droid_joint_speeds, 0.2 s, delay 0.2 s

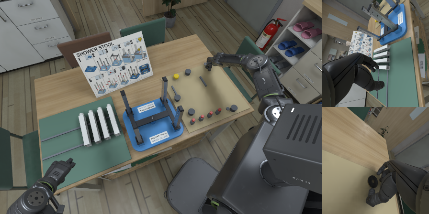R joints 74 65 -121 51 72 -24 66, 496 -654 752, 0 0 -100, 64 -77 0, 26, tips 13 12 90, 13 66 91, 5 37 63, -8 34 56, -18 33 51. L joints 62 64 -48 78 101 -72 -74, 580 388 992, 33 11 -94, -28 96 1, 35, tips 13 -16 105, 20 -63 106, 5 -63 106, -8 -34 56, -18 -33 50. Torso joints 701. Base. Camera 254 223 1683, 28 -37 -88, -78 -63 2

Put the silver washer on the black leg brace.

[-0.02, -0.03, 0.00, -0.03, 0.02, 0.01, -0.01, 0.68, 0.000, 0.000, 0.000, 0.000, 0.000, 0.000, 0.000, 0.000, 0.000, 0.000, 0.000, 0.000, 0.000, 0.000, 0.000, 0.00, 0.00, 0.00, 0.00, 0.00, 0.00, 0.00, 0.57, 0.000, 0.000, 0.000, 0.000, 0.000, 0.000, 0.000, 0.000, 0.000, 0.000, 0.000, 0.000, 0.000, 0.000, 0.000, 0.000, 0.000, 0.000, 0.00]
